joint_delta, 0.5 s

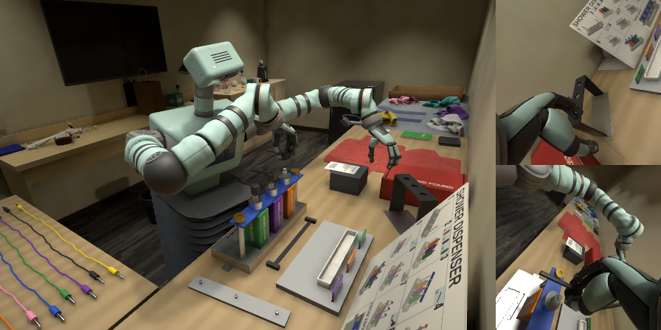R joints 104 39 -49 110 122 -90 37, 405 69 232, 1 -1 -100, 9 100 -1, 14, tips 13 25 104, 20 52 105, 5 51 105. L joints 80 93 -52 109 102 -76 59, 566 334 172, 1 0 -100, -100 9 -1, 48, tips 13 -9 105, 20 -69 105, 6 -70 105. Torso joints 146. Base. Camera 943 -502 544, -72 57 -40, 64 76 -6

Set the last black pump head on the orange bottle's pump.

R478497493515473514499487t501516495i498491497m500492497 L500501500500500501500501t500500500i500500500m500499500 B500500500
